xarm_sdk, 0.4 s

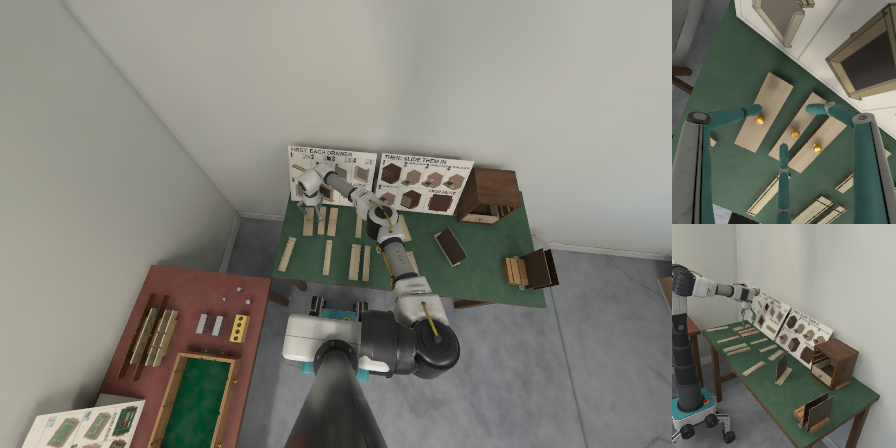R 569 177 53, -1 0 -100, 9 -100 0, 76, tips 0 -45 199, 38 22 199, -39 22 199. Base. Camera 38 4 1180, 39 5 -92, 12 -99 0
arm.set_servo_cartesian([569.1, 176.6, 53.2, 179.9, 0.3, 5.0])
arm.set_gripper_position(371)
arm.move_thumb(0.0, -44.6, 199.0)
arm.move_index(38.3, 22.4, 199.2)
arm.move_middle(-38.8, 22.3, 199.4)
base.move(0.0, 0.0, 0.0)

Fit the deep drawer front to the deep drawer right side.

arm.set_servo_cartesian([566.5, 196.5, 32.4, 179.9, -0.1, 5.5])
arm.set_gripper_position(373)
arm.move_thumb(0.0, -44.8, 199.0)
arm.move_index(37.9, 22.1, 199.3)
arm.move_middle(-38.4, 22.5, 199.3)
base.move(0.0, 0.5, 0.0)
